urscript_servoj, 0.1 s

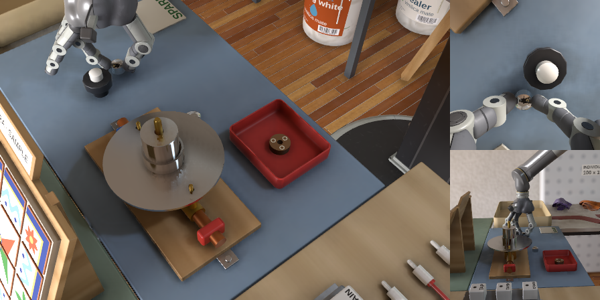R joints 21 55 -18 71 -1 66 -17, 642 -357 870, 0 0 -100, 73 -68 0, 19, tips 0 -24 175, 30 108 170, 0 18 177, -30 109 168. Torso joints 757. Camera 890 298 1515, -36 -47 -80, -80 60 0
servoj([0.3711, 0.9644, -0.3107, 1.2336, -0.0116, 1.1593, -0.2926])
rq_move(223)
set_thumb([0.000, -0.024, 0.175])
set_index([0.030, 0.108, 0.170])
set_middle([0.000, 0.018, 0.177])
set_ring([-0.030, 0.109, 0.168])
set_torso([0.757])

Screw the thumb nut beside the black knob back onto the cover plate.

servoj([0.3667, 0.8973, -0.3004, 1.2724, -0.0496, 1.1874, -0.3659])
rq_move(247)
set_thumb([0.000, -0.014, 0.172])
set_index([0.030, 0.101, 0.174])
set_middle([0.000, 0.004, 0.171])
set_ring([-0.030, 0.101, 0.173])
